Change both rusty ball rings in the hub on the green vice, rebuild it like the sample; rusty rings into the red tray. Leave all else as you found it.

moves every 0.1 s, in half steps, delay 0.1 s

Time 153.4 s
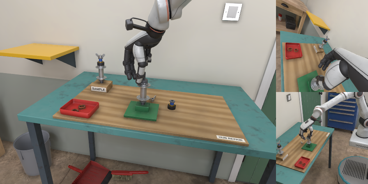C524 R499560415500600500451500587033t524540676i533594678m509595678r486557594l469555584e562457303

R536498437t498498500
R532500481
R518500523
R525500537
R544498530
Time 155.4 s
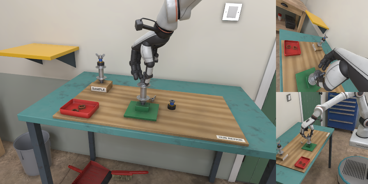C524 R503560416500600500451500587038t522535677i533594678m509595678r486557594l469555584e564456302

R474498510t501505499
R480498487
R489498456t499503500
R515496437t499500500
R536498437t498499500
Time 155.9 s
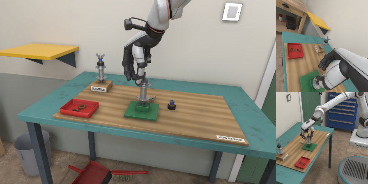C524 R499560411500600500451500587033t523540677i533594678m509595678r486557594l469555584e563456301

R533498479
R517498525t499499500
R525500537
R540500528m499499499
R527498523
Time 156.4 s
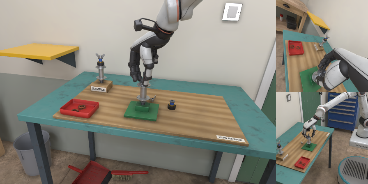C524 R506560411500600500450500587036t521539677i533594678m510599679r486557594l469555584e566454298

R506498520m499494498
R495498511
R498498504m500500501
Rm500501500
Rm500501500
Rt500502500i500498500m500497500
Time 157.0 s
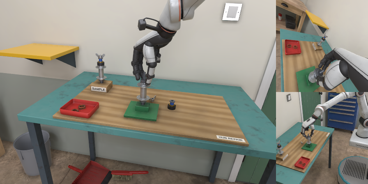C524 R508560415500600500451500587034t521539677i533594678m509594678r486557594l469555584e566455301

R501498498t500505500i500496500m500496500
R501500498m500495500
Rt500504500i500496500m500495500
Rt500499500i500496500m500495500
Ri500496500m500495500
Ri500496500m500495500
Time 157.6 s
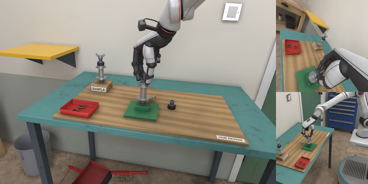C524 R507560415500600500451500587024t521542677i533588678m509587678r486557594l469555584e566455301

Ri500496500m500501500
Ri500495500
Rt500506499i500499500m500496499r500500499
R502498496500502500500t501512497i499496498m500492498r500500496l501501497
R502498496500516500500t501513497i499495498l501501496
R502498496500530500500t501514497i499494498m499492497r500500496
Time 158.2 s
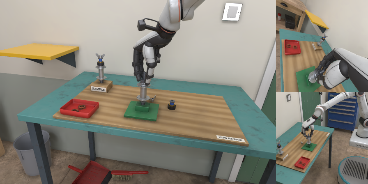C524 R507560415500600500453500588020t521543676i533585678m509585678r486557592l470556582e566455301

R502498496500536500500t502514496m499491496r500500496l501501497
R503498497500538500500t503515496i499493498m499490496r500500496l501501497
R503498499500542500500t504517495i499492497m499488495r500501496l501501497
R501498498501544498500t504518495i498492497r500501496l500501497
R501498498501548498500m500487494r499501496l500501497
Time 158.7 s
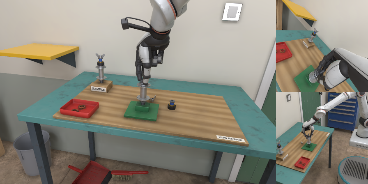C524 R507560415499600500486500599018t519545676i534583677m508586679r486557586l470558577e563454299

R503498497500556500500t505517495i498494498r499501496l500501497
R503496497500566500500
R503496499501550498500t507517495r500502498l500501498
hold
Rt508515496m499488495r500502498
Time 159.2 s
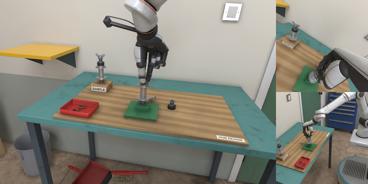C524 R507560415499600501531500595017t518546676i534583677m509586678r486559581l469559573e557457301

Rt509517495m499487494r499502498
Rt507514496m499489495
Rt503506499i499498499m500495498r500500501
R503498497t499500500i500501500m500501500r501499501
Rt500499500i500501500m500501500
Rt500499500i500501500m500502500
Rt500498500i500502500m500502500
Rt501496500i500505500m500505500r499500501l500500501
R501486498t502489500i500513500m500511499r499500505l500499502
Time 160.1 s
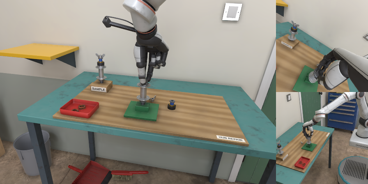C524 R508560415500600500531500595026t517542676i534588678m509590679r486560581l469560573e557457302

R501470498t503486500i499517500m500514499r500499505l501496505
R501456498t503491500i500512500r500496506l502495506
R502454496i500505500r500498508l501498507
R509462500500496500500
R519476502500488500500r500501505l500501504
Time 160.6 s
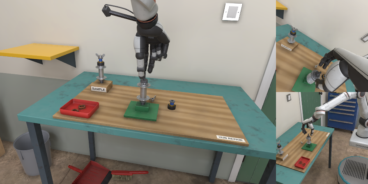C524 R507551415500600501531499595053t521530676i534603678m509603678r486557590l470555581e558456300

R534490506500478500500
R544500510500470500500l500500502
R550510511500468500500
R552514510500466500500
R552516510500464500500
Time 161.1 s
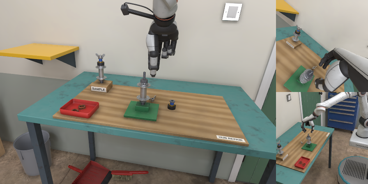C524 R519552418500600500504500600053t521529676i534603678m509604678r486557594l469556584e566453296

R552516510502466501500
R550516511502468501500
R550514511499468502500
R548516510500468500500
R544518508502470501500
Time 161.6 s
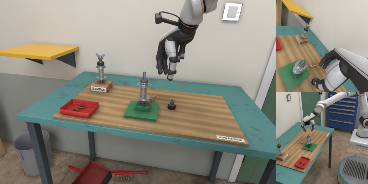C524 R532556421500600500472500596053t521529676i534603678m509604678r486557594l469556585e571453298

R542528508502472501500
R540554509502474501500
R534578508499478502500
R523588503499486502500
R513580501502494501500
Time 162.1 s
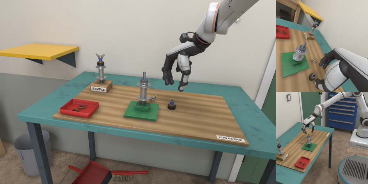C524 R541573423500600500452500588053t521529676i534603678m509604678r486557594l469556585e574457308

R505560498
R502534496500500500500
R502514496
R501502498
hold
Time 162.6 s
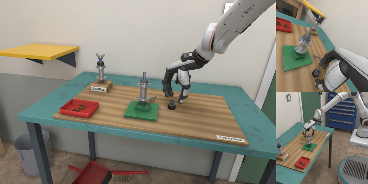C524 R542582423500600500451500587053t521529676i534603678m509604678r486557594l469556585e574459312

hold
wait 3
R498510499t500503500i500497500m500497500
R495522502502498501500i500496500m500496500
R492534503t500503500i500496500m500496500
R495538502t500503500i500496500m500496500
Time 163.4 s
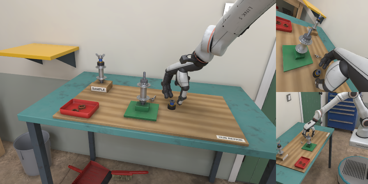C524 R541586424500600500450500587047t521532676i534600678m509600678r486557594l469556585e573461315

R497532501i500496500m500496500
R498522499t500503500i500496500m500496500
R501508498i500496500m500496500
Rt500503500i500496500m500496500
Ri500496500m500496500
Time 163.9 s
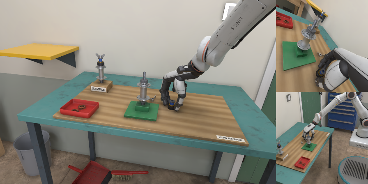C524 R540592424500600500450500587037t522536676i534594678m509594678r486557594l469556585e573463318

Rt500503500i500496500m500496500
Rt500503500i500496500m500496500
Rt500503500i500496500m500496500
Rt500499500i500496500m500501500
Rt500502500i499500500m500499500
